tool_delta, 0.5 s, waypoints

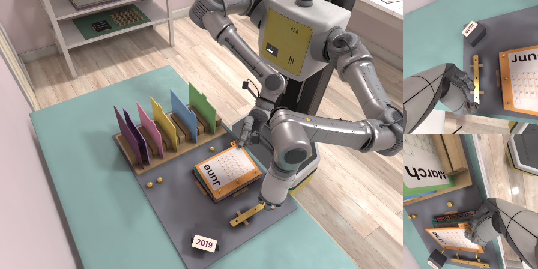R 135 793 659, -42 21 -88, -8 96 26, 0, tips 17 43 133, 18 60 135, 7 48 68, -12 46 60. L 203 759 471, 24 83 50, 34 -56 76, 32, tips 15 -27 134, 25 -75 135, 7 -75 135, -11 -44 71. Base. Camera 853, 0 75 67, 100 -1 0

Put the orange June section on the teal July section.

R501496479t499502500i500498498m499499511r501497510 L501500500500500500501t500500500i500500500m500499500r500500500 B500500501
